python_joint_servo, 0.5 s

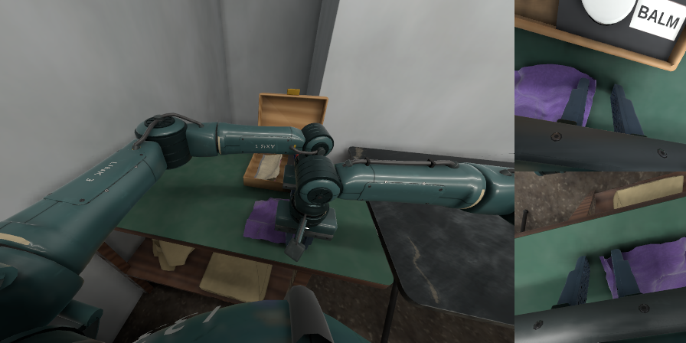R joints 89 22 -92 119 85 -88 96, 341 -28 18, 5 0 -100, -1 100 0, 28. L joints 90 8 -93 83 -92 87 77, 467 -29 17, 4 1 -100, 4 -100 -1, 28. Torso joints 266. Base. Head 13 39. Camera 113 19 405, 76 17 -63, 22 -98 0
right.servo_j([1.556, 0.389, -1.610, 2.076, 1.482, -1.542, 1.682])
right.gripper.move(0.028)
left.servo_j([1.572, 0.140, -1.625, 1.444, -1.608, 1.514, 1.343])
left.gripper.move(0.028)
torso.move(0.266)
base.move(0.000, 0.000, 0.000)
head.move(0.220, 0.680)

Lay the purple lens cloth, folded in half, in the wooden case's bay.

right.servo_j([1.623, 0.331, -1.544, 2.057, 1.554, -1.600, 1.718])
left.servo_j([1.637, 0.200, -1.586, 1.516, -1.579, 1.561, 1.346])
left.gripper.move(0.031)
head.move(0.222, 0.680)
